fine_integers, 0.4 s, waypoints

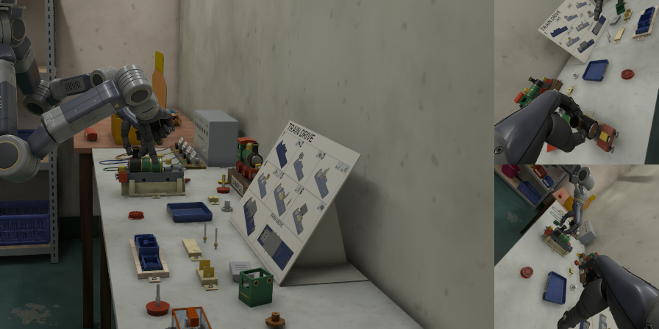R 471 -216 201, 30 14 -94, 21 96 21, 72, tips 15 -12 123, 15 106 124, 6 43 74, -10 40 67, -21 39 60. L 450 100 132, 0 0 -100, -81 59 0, 24, tips 15 -27 124, 24 -66 125, 7 -66 125, -10 -40 65, -21 -39 58. Base. Camera 269 -1730 517, 27 94 -22, 96 -27 5
47067,-21623,20119,3444,28249,2591,7170,1513,-1227,12300,1544,10554,12377,596,4332,7392,-1013,4008,6658,-2107,3900,5981,45000,9959,13169,14297,-27969,37,2378,1518,-2722,12374,2407,-6594,12521,652,-6606,12466,-971,-4013,6469,-2117,-3930,5805,0,0,0

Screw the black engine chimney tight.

47065,-21679,20105,3446,28244,2598,7089,1492,-1200,12307,1566,10565,12421,596,4332,7383,-1023,4044,6649,-2076,3899,5982,45032,9948,13079,24896,-19196,-79,2387,1521,-2720,12472,2404,-6558,12519,652,-6660,12515,-971,-3997,6616,-2083,-3944,5863,-5,39,2
